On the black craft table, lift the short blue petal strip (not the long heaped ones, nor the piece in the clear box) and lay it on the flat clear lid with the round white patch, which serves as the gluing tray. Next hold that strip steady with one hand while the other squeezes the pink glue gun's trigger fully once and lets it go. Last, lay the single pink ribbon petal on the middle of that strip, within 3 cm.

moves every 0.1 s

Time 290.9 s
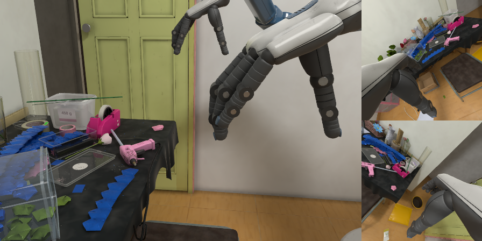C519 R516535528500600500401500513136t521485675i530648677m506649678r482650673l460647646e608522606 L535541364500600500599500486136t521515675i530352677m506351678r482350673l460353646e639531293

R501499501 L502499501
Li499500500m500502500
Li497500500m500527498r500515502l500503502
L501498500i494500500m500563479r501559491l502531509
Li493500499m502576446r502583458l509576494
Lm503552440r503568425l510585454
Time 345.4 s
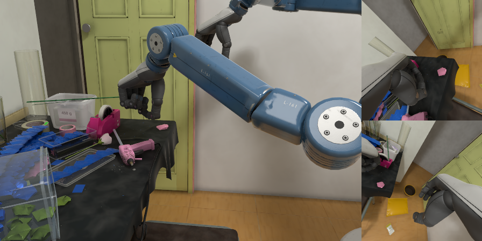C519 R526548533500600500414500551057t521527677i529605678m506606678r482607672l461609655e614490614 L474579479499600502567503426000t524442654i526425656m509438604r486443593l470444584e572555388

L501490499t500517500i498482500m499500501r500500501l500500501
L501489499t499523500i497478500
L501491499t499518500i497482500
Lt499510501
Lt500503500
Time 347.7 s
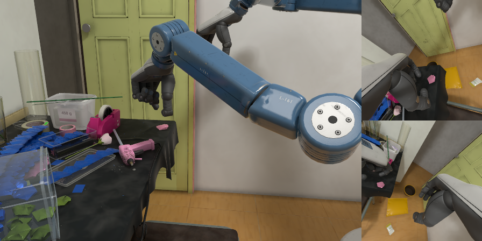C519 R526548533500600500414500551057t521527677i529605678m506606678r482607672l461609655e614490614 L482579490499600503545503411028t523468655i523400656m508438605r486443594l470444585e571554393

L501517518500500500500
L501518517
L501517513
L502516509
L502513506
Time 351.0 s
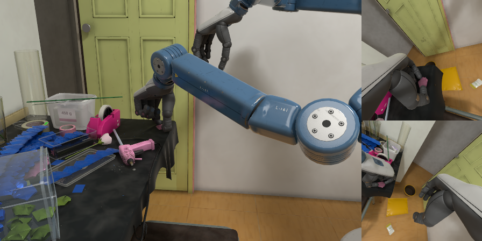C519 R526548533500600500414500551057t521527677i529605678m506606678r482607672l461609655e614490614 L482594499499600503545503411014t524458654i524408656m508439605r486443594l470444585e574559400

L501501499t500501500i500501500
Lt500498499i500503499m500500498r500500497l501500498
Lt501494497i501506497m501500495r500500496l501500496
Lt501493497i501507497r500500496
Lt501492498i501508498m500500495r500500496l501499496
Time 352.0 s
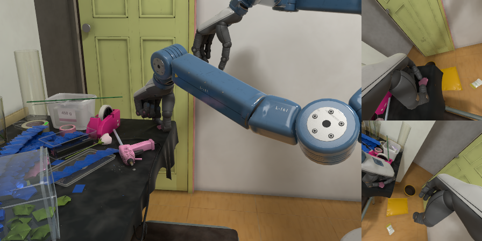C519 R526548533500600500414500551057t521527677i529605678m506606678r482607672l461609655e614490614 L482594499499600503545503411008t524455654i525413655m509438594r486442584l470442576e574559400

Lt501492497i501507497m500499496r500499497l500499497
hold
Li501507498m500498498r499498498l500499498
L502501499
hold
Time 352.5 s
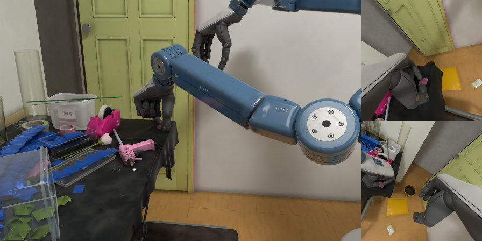C519 R526548533500600500414500551057t521527677i529605678m506606678r482607672l461609655e614490614 L482594499499600503545503411007t525453653i525415655m509436589r486440580l469441572e574559400

Lt501492498i501507498r500498499
hold
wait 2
L501495499t501492497i501508497
L501487499
L500476497500499500500
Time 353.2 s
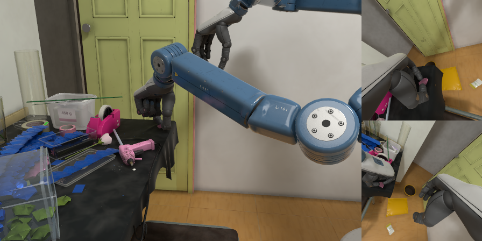C519 R526548533500600500414500551057t521527677i529605678m506606678r482607672l461609655e614490614 L482593499499600502545502411005t525452654i525416656m509436589r486439579l469441572e574558400

L499469493500497500500
L495469481500493501500
L491475467500489500500
L486484455500485500500
L484492449500482500500
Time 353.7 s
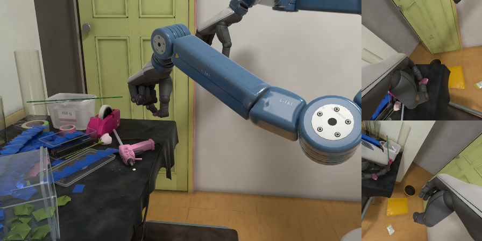C519 R526548533500600500414500551057t521527677i529605678m506606678r482607672l461609655e614490614 L478579487498600502558503418005t525452654i525416656m509436589r486439579l469441572e572556392

L484498447500481499500
L484498447500481499500
L481497448499481500500
L478498451499481500500
L472498455499481500500
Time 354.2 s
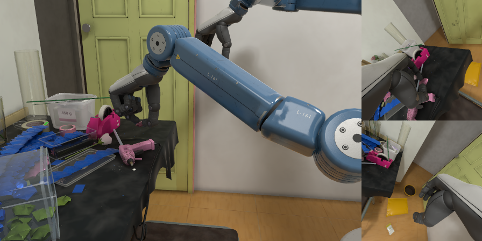C519 R526548533500600500414500551057t521527677i529605678m506606678r482607672l461609655e614490614 L468578460498600502582503443005t525452654i525416656m509436589r486439579l469441572e575557379

L467498459499481500500
L462497462499481501500
R501499500 L460497464499481501500
L460497467499482501500
L463498470499483502500
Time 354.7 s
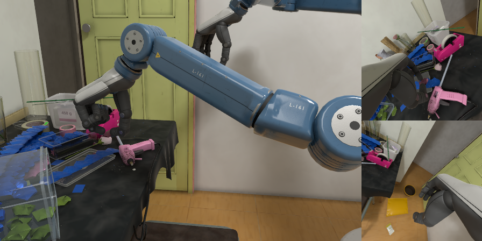C519 R526548533500600500414500551057t521527677i529605678m506606678r482607672l461609655e614490614 L449578440499600502596501473005t525452654i525416656m509436589r486439579l469441572e571550380

L467502473499485502500
L472507476498487502500
L479515483498491502500
L487520490499494502500
L495522495
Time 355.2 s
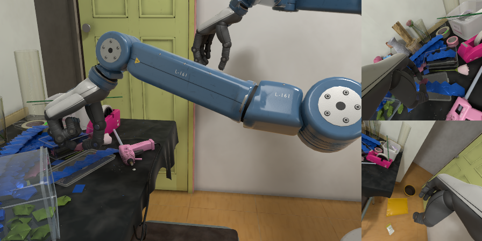C519 R526548533500600500414500551057t521527677i529605678m506606678r482607672l461609655e614490614 L435584429499600501600501493005t525452654i525416656m509436589r486439579l469441572e568545385

L499519498
L501515501
L501510501
L502505500
Lt501491497i501508497
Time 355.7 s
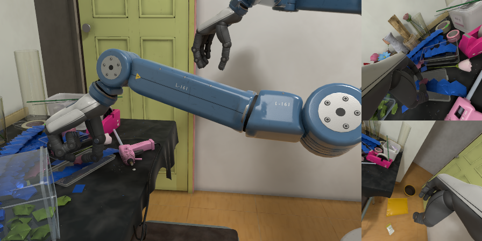C519 R526548533500600500414500551057t521527677i529605678m506606678r482607672l461609655e614490614 L435591429498600500600502494005t525452654i525416656m509436589r486439579l469441572e569548385

L501499500
hold
Lt501493497i501506497
Lt500498499i500502499
Lt500501500i500499500
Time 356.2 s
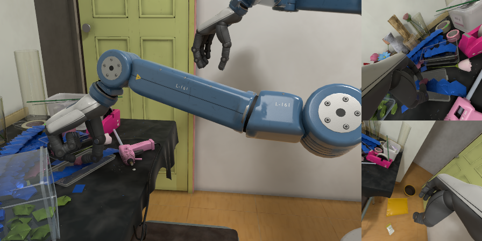C519 R526548533500600500414500551057t521527677i529605678m506606678r482607672l461609655e614490614 L435591429498600500600502494004t525452655i525416656m509436589r486439579l469441572e569548385

hold
Lt500502500i500498500
Lt500502500
Lt500504500i499497500
Lt500506500i499493500m500501505r500502503l501502503
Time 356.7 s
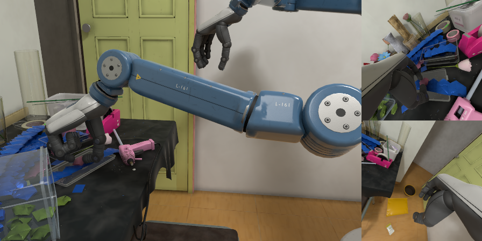C519 R526548533500600500414500551057t521527677i529605678m506606678r482607672l461609655e614490614 L435591429498600500600502494009t525455655i525414656m509436589r486439579l469441572e569548385

Lt499509501i499490500m500501508r500501505l500502505
Lt499510501i499489500m500501508r500503510l501503508
Lt499508501i499492500m500500509l501502507
Lm500501508r499499505l500500504
Lt500502499r500500503l500500502
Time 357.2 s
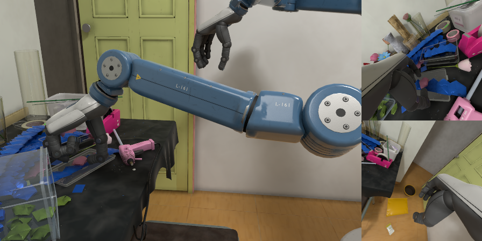C519 R526548533500600500414500551057t521527677i529605678m506606678r482607672l461609655e614490614 L435591429498600500600502494027t523467656i524400656m509438602r486442590l469444581e569548385

Lm500500503r500500503l501500503
Lr500502503l501500502
Ll501500502
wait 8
L502498499
L501492499
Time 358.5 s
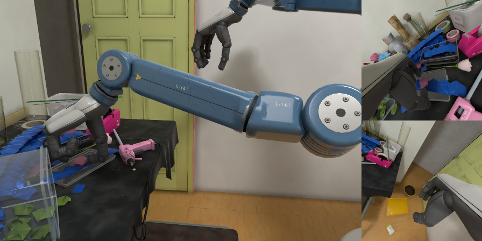C519 R526548533500600500414500551057t521527677i529605678m506606678r482607672l461609655e614490614 L435591429498600500600502494028t524468655i523400656m509438605r486443594l470444584e569548385

L501484500e495489501
L502473500
L505467498500499500500
L512461497
L521460496
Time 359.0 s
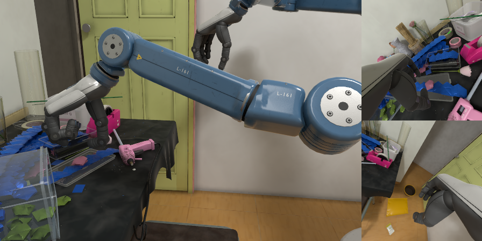C519 R526548533500600500414500551057t521527677i529605678m506606678r482607672l461609655e614490614 L437578428497600500600503495028t524468655i523400656m509438605r486443594l470444584e568544382

L529462494
L535467491
L537473491
L535476492
L531480493
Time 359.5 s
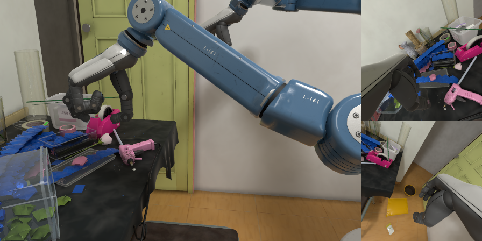C519 R526548533500600500414500551057t521527677i529605678m506606678r482607672l461609655e614490614 L453562425495600500600505495028t524468655i523400656m509438605r486443594l470444584e573549370

L528482494
L525485494
L521487495
L517490496
L513493498e500497496
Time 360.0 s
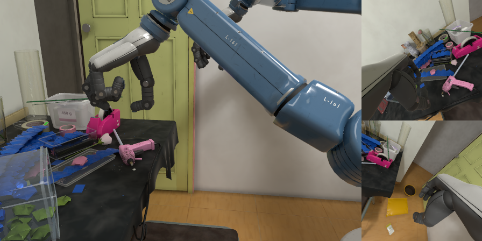C519 R526548533500600500414500551057t521527677i529605678m506606678r482607672l461609655e614490614 L465555422496600500600504495028t524468655i523400656m509438605r486443594l470444584e576550363

L507495499
hold
L501499500
hold
hold
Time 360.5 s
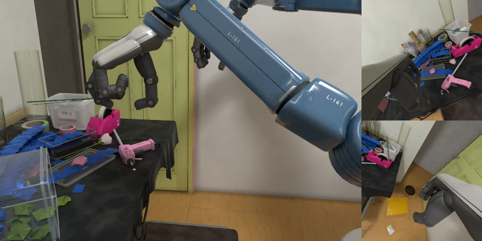C519 R526548533500600500414500551057t521527677i529605678m506606678r482607672l461609655e614490614 L467554422497600500600503495028t524468655i523400656m509438605r486443594l470444584e576549362

hold
hold
hold
hold
hold
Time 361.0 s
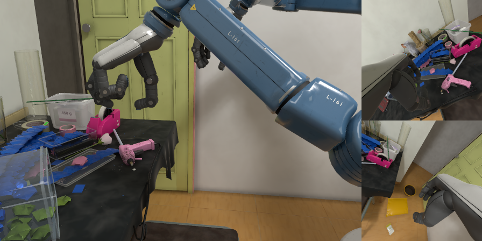C519 R526548533500600500414500551057t521527677i529605678m506606678r482607672l461609655e614490614 L467554422497600500600503495028t524468655i523400656m509438605r486443594l470444584e576549362

hold
hold
hold
hold
hold
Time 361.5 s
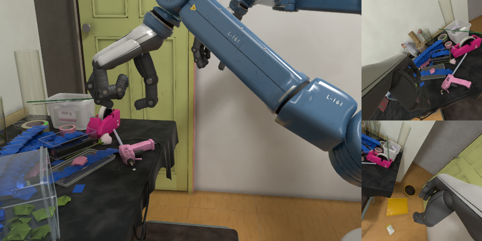C519 R526548533500600500414500551057t521527677i529605678m506606678r482607672l461609655e614490614 L467554422497600500600503495028t524468655i523400656m509438605r486443594l470444584e576549362

done
